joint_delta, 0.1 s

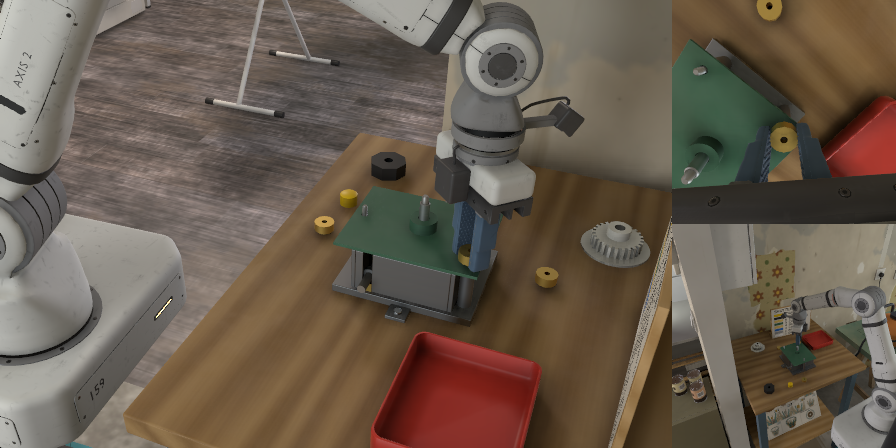R joints -13 22 97 0 62 151, 572 114 945, 0 -1 -100, 67 -74 0, 23. Torso joints 385. Base. Camera 641 -534 1412, -27 78 -56, 95 33 0

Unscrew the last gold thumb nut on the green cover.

R500500499500501470477 B500500500
